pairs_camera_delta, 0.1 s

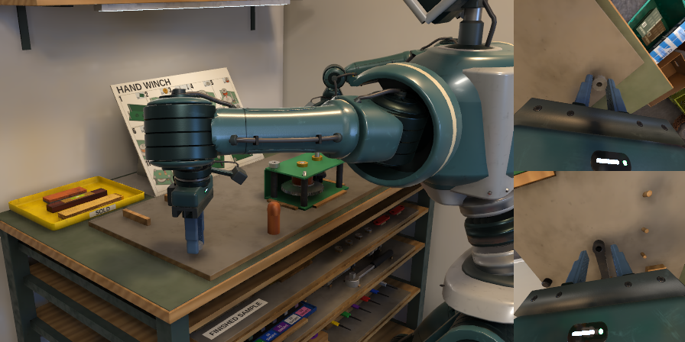R 210 -58 1545, 0 95 31, -77 -20 61, 41. L -115 135 1029, 1 95 30, -18 30 -94, 26. Base. Camera 490, 0 -95 -32

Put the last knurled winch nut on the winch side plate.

R: position x=+0 y=+0 z=+0 | L: position x=+30 y=-32 z=+23 grip=-26 | base forward=+0 left=+0 turn_left=+0.0
